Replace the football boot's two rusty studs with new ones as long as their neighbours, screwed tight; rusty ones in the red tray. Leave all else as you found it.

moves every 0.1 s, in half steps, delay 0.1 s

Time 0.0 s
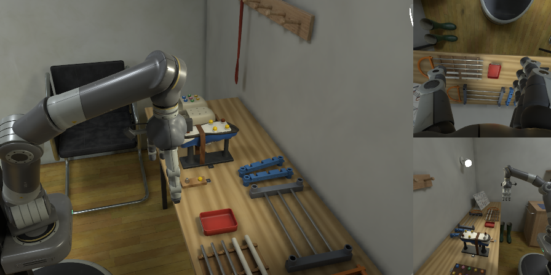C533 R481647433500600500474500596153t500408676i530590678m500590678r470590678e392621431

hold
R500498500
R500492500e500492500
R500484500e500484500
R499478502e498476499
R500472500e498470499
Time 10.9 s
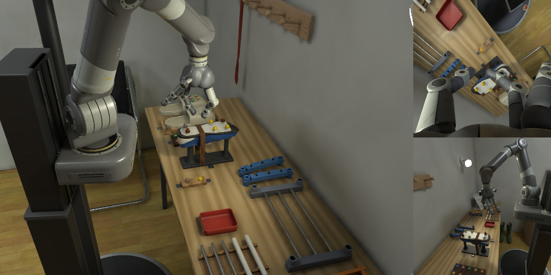C533 R499652525500600499414500551017t500475675i530620661m500515675r470620661e457534448

R489540551503488499500i500503497m500510503r500503497
R488530540503490499500
R490522528503492499500i500503497r500503497
R495516520501494498500i500503497r500503497
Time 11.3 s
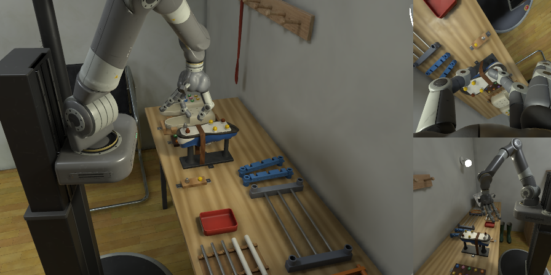C533 R496660536500600500409500542026t500474676i530617663m500523678r470617663e467536459

R497510514500496500500i500504497r500504497
R499506508
R499502504
Ri500505496r500505496
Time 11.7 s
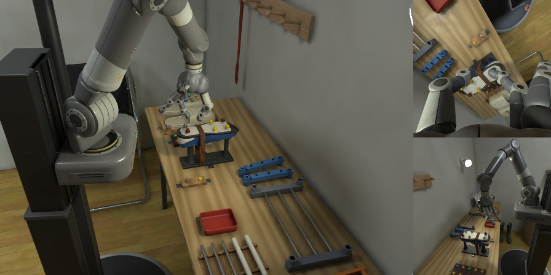C533 R495662538500600500409500540026t500474676i530619662m500524678r470619662e469537461

Ri500505496r500505496
Ri500504496r500504496
hold
Ri500503497r500503497
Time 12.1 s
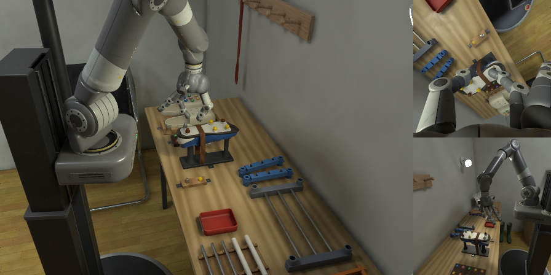C533 R495662538500600500409500540026t500474676i530622659m500524678r470622659e469537461

Ri500503497r500503497
R499502502500498500500
R497510509500496500500
R492518518500494500500
R487528532500492500500i500503497r500503497
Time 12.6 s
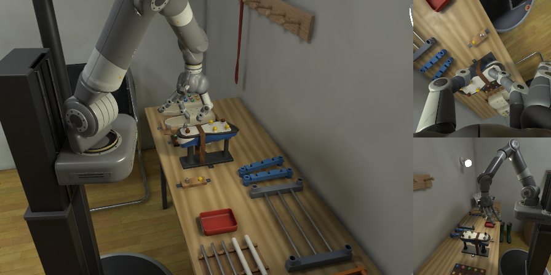C533 R495663539500600500408500539026t500474676i530621661m500524678r470621661e470537462

R484538541500490500500
R482544547500488500500
R482546547501486498500i500503497r500503497
R485540539503490499500
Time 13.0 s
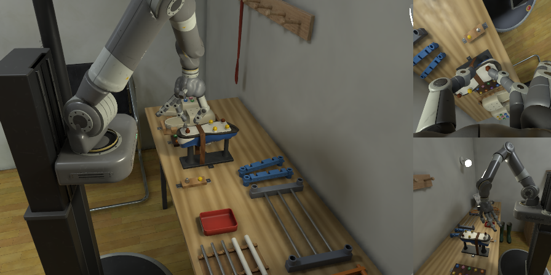C533 R491672549500600499405500531026t500474676i530619662m500524678r470619662e481544473

R489530526502494501500i500503497r500503497
R495520513500496500500i500503497r500503497
R497514508i500503497r500503497
R499508504503498499500i500503497r500503497
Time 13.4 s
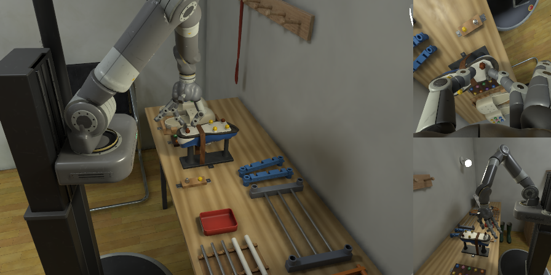C533 R489678554500600499404500526026t500474676i530618663m500524678r470618663e485547478

R500504500
R501502498500500500500i500505496r500505496
hold
hold
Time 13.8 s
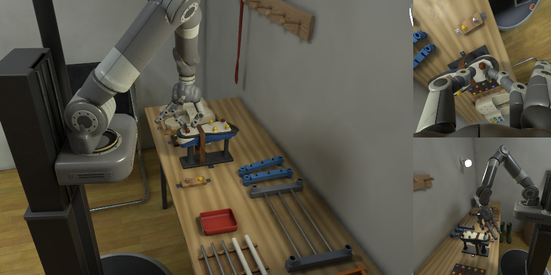C533 R489680555500600500403500526026t500474676i530616665m500524678r470616665e485547479

Ri500505496r500505496
Ri500505496r500505496
hold
hold
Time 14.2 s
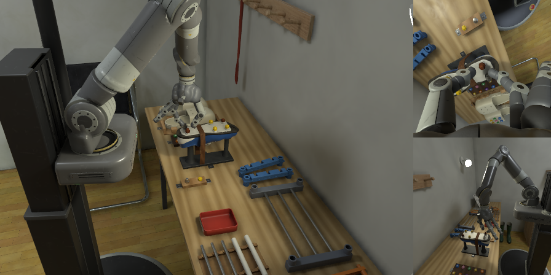C533 R489680555500600500403500526026t500474676i530623659m500524678r470623659e485547479

R498508499i500502498r500502498
R498518499
R500526500
R500528500
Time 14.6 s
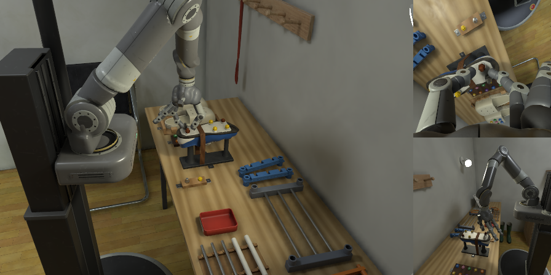C533 R489683555500600500403500526026t500474676i530623659m500524678r470623659e486548480

R501522498
R499516497t500504500i500502498m500496500r500502498
R498510499t500505500m500495500
Rt500505500m500495500
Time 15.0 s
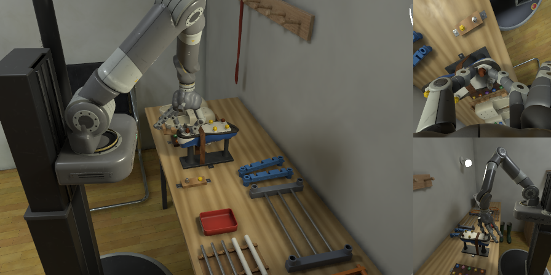C533 R489687554500600500403500526022t500476676i530622659m500521678r470622659e489551482

R500500500t500505500m500495500
Rt500505500m500495500
Rt500505500m500495500
Rt500501499m500498499
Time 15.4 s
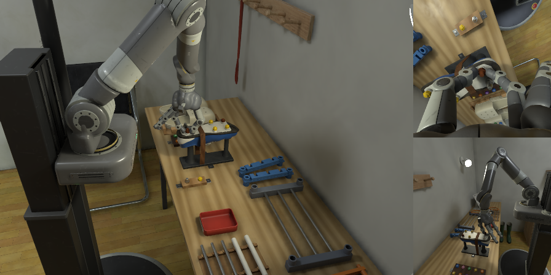C533 R489687554500600500403500526014t500480676i530622660m500517679r470622660e488551482

Rt500510496i500501499m500483493r500501499
Rt500520490i500497502m500469483r500497502
R500500500500498500500t500528486i500494505m500460476r500494505
R500500500500488500500i500492506m500461477r500492506
R500500500500474500500i500494504r500494504
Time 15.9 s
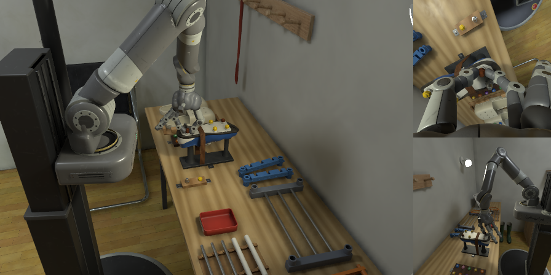C533 R489688554500600500403500524010t500482675i530615665m500515677r470615665e489551482

R500500500500460500500i500495503r500495503
R500500500500446500500i500499501r500499501
R500500500500426500500e520518484
R500500500500408500500
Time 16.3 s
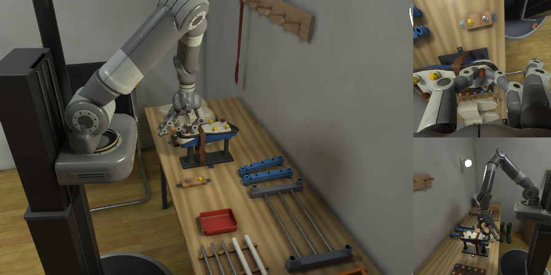C533 R489688554500600500401500488010t500482675i530605672m500515677r470605672e490552481

R500500500500402500500
R500500500500400500500e525524483
R498500499500402500500e547550467
R500500500500406500500i500500499r500500499e560570459
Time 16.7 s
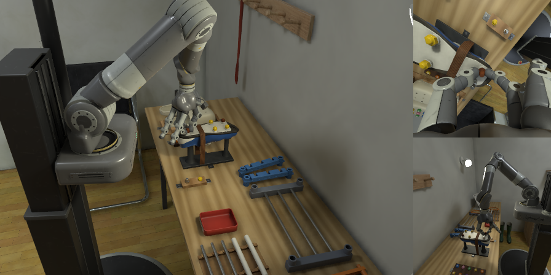C533 R489688554500600500443500418010t500482675i530608670m500515677r470608670e499561475

R500500500500432500500e541552472
R499500502500470500500t500525488m500463479
Rt500512495i500503498m500481492r500503498
R500500500500504500500t500499500m500499500
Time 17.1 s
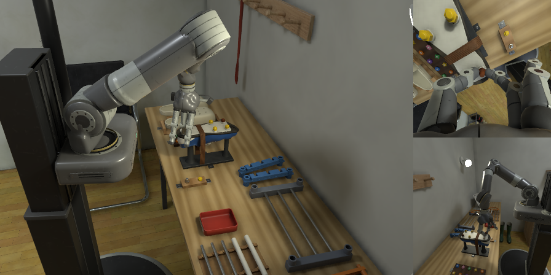C533 R489687554500600499472499404010t500482675i530603674m500515677r470603674e504567471

Rt500498500m500501500
R498498499t500497500m500502500
R498498499503528499500t500497500m500503500
R500498500500566500500t500495500i500508494m500506500r500508494e473464516
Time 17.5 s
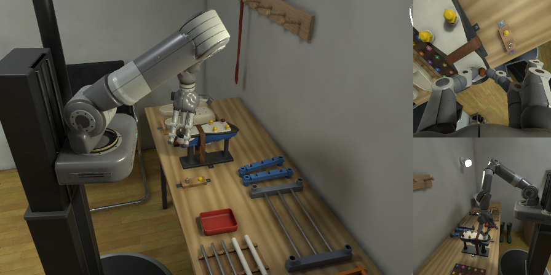C533 R489687554500600500467500406016t500479675i530604673m500518678r470604673e504567471

R500498500500590500500i500515490m500506500r500515490e442428541
R499498502500598500500t500496500i500513491r500513491e426420551
R500496500500600500500
R502496501500600500500i500511491r500511491
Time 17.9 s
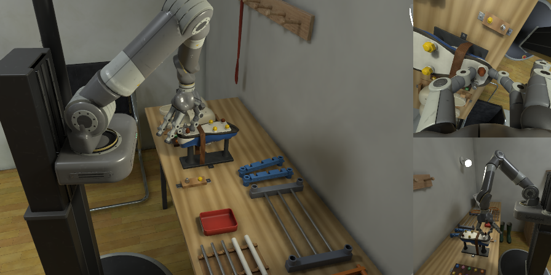C533 R488687555500600500414500448026t500474675i530614666m500524678r470614666e493555479

R501500498500598500500i500509492r500509492
R498500499500598500500i500505495r500505495
R498500499500600500500i500504496r500504496
R501500498500602500500i500505496r500505496
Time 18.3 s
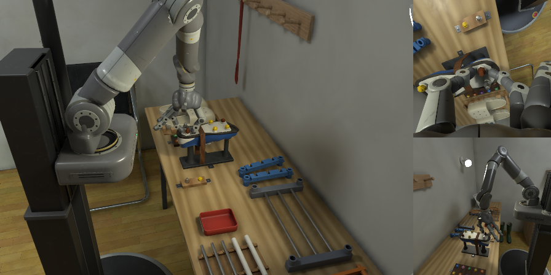C533 R489687554500600500403500523028t500474675i530620661m500524678r470620661e487549483

R500500500500594500500t500504500i500505495m500496500r500506495
R500502500500558500500
R500504500500524500500m500496500
Rt500504500m500496500
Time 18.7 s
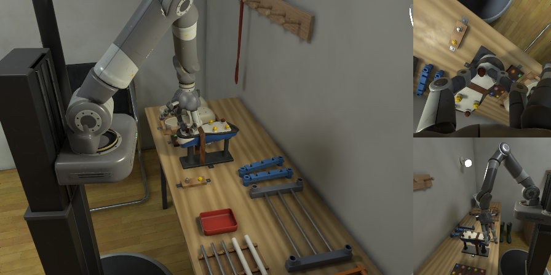C533 R489687554500600500431500572022t500476675i530624657m500521678r470625657e482546487

Rt500504500m500496500
Rt500504500m500496500
Rt500501500m500496500
Rt500499500m500495500
R500500500500490500500t500506498i500499502m500490496r500499501
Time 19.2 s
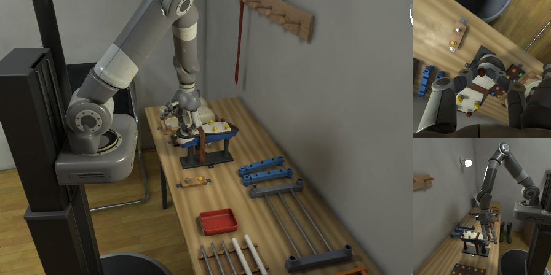C533 R489687554500600500431500573015t500479676i530624657m500517678r470625657e482546487

R501500498500452500500t500517493i500496504m500476488r500496503
R501502498500414500500t500527487i500493506m500464478r500492507
R501500498500400500500t500527487i500493506m500462478r500492507
R500500500500398500500i500492506m500462478r500492506
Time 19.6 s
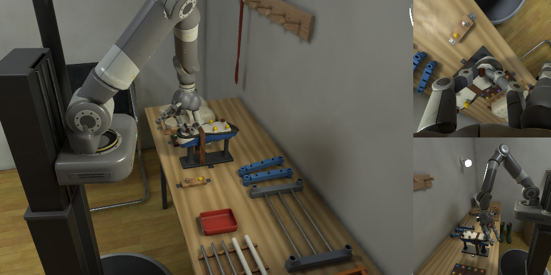C533 R489688554500600500410500544011t500481675i530621660m500515677r470621660e484548485

R500500500500398500500i500492506r500492506e533524477
R500500500500400500500i500492506r500492506
R500500500500404500500i500492505r500492505e525522481
R500500500500404500500i500492505e539538471
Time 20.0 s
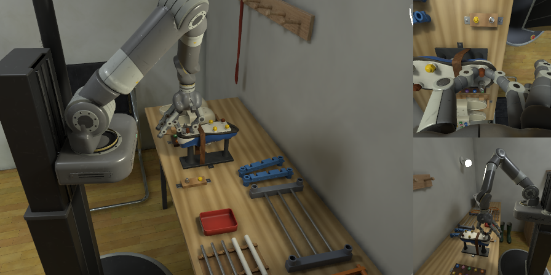C533 R489688554499600500405500468010t500482675i530612667m500515677r470612668e491553481

R500500500500402500500i500492505r500498501e558562459
R500500500500404500500i500492505r500496502e564574456
R499500502501418498500i500493504r500495503e539550471
R499500502501456498500
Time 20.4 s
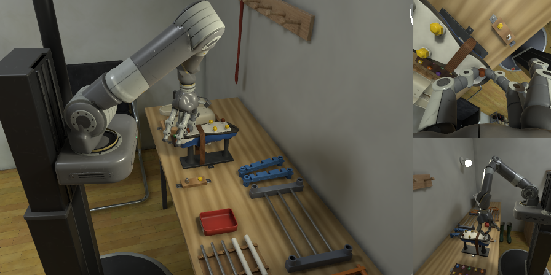C533 R489687554499600499453499412010t500482675i530603673m500515677r470606671e502565473

Rt500517493i500499500m500474488r500498501
R499500502500502500500t500504499i500502499m500493498r500503498
R500500500502504501500t500499500i500503498m500501500
R500498500502504501500t500497500i500503499m500502500
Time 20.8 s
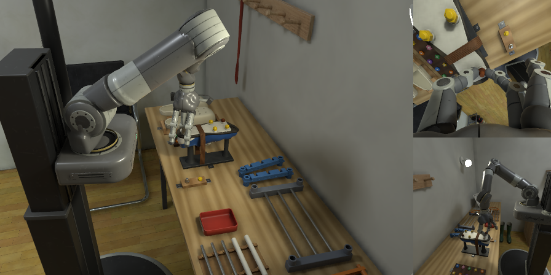C533 R489687554500600499471500404011t500481675i530599674m500515677r470602673e504567472

R500498500500516500500t500496499m500502499
R498498499500550500500t500495500i500504498m500505500r500503498e475466519
R498498499500582500500t500495500i500512492m500506500r500511493e443430542
R497498501500596500500t500497501i500516489r500515490e427420553
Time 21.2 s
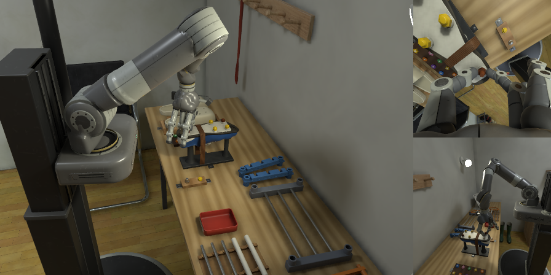C533 R489687554500600500454500411018t500478675i530603673m500519677r470605671e501564473

R499498502500598500500t500498501i500516488r500515489e442444541
R502498501500600500500i500512491r500510492
R503498499500600500500i500507494
R501500498500600500500i500504496r500504496
